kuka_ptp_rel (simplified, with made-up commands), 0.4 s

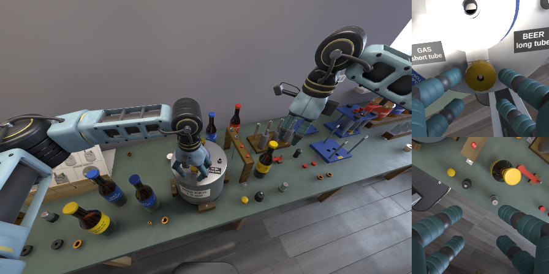R joints 107 58 -86 105 -77 105 -91, 447 -254 1071, 0 0 -100, 76 -65 0, 35, tips 18 -26 131, 19 26 131, -19 26 131, -19 -26 131. L joints 90 28 -87 111 -89 93 -23, 391 41 952, 0 0 -100, -28 -96 0, 35, tips 19 26 131, 19 -26 131, -19 -25 131, -19 25 131. Torso joints 667. Base. Head 0 45. Camera 135 -1 1370, 70 0 -71, 0 -100 0

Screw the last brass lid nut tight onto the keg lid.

R: GRIP(34.6)
L: PTP_REL {A1 -0.11, A2 -3.13, A3 -0.01, A4 -3.18, A5 -0.14, A6 0.13, A7 47.38}
L: GRIP(35.6)
